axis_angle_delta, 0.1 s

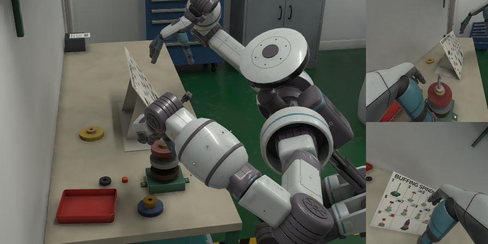R 590 -119 287, 0 0 -100, 100 0 0, 119, tips 21 -14 152, 30 130 154, 6 130 154. L 585 338 180, -21 -36 -91, -86 51 0, 69, tips 21 3 153, 21 -118 155, 8 -55 93. Camera 388 1635 961, 8 -88 -47, -100 -9 0

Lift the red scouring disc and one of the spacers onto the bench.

right position: 0.0 0.0 0.0; thumb: 0.0 0.0 0.0; index: 0.0 0.0 0.0; middle: 0.0 0.0 0.0
left position: -0.7 -3.9 -0.5; rotation: -0.99 0.09 0.07 0.4; gripper: 6.8; thumb: 0.0 0.0 0.0; index: 0.0 0.0 0.0; middle: 0.0 0.0 0.0
